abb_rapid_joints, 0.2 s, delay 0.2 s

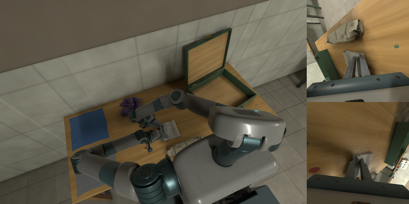R joints 69 -20 -124 51 91 -100 -98, 485 33 26, -18 -66 -73, -2 -74 67, 17. L joints 50 45 -100 118 52 -31 73, 384 37 25, 1 -67 -74, 10 74 -67, 16. Torso joints 841. Base. Camera 5 231 1168, 51 -17 -84, -37 -93 -4
T_ROB_R: MoveAbsJ [69.0,-19.7,-123.7,51.3,91.3,-100.2,-98.1], vmax, fine, tool0;
T_ROB_R: g_MoveTo 17.0;
T_ROB_L: MoveAbsJ [49.7,44.7,-99.8,117.8,52.3,-30.8,72.8], vmax, fine, tool0;
T_ROB_L: g_MoveTo 16.2;
Set_torso [841.2];
Set_base [0.0,0.0,0.0];

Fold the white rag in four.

T_ROB_R: MoveAbsJ [69.0,-21.4,-122.4,49.1,91.0,-99.7,-99.1], vmax, fine, tool0;
T_ROB_R: g_MoveTo 17.2;
T_ROB_L: MoveAbsJ [50.9,47.0,-100.1,119.6,52.7,-32.5,72.3], vmax, fine, tool0;
T_ROB_L: g_MoveTo 16.4;
